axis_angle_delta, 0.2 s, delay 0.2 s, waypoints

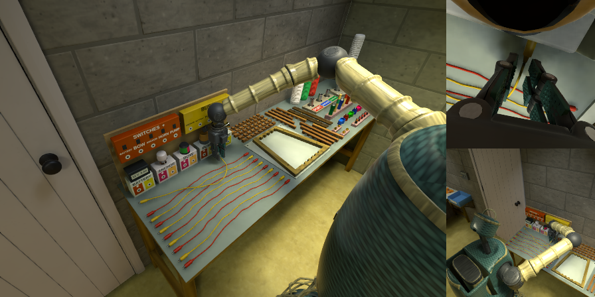R 795 -30 42, -2 0 -100, 10 -99 0, 20. Camera 100 458 762, 63 -46 -63, -59 -81 1

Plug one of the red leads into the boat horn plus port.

position: -0.2 -0.1 0.1; rotation: 0.84 0.14 0.52 0.3; gripper: 2.0
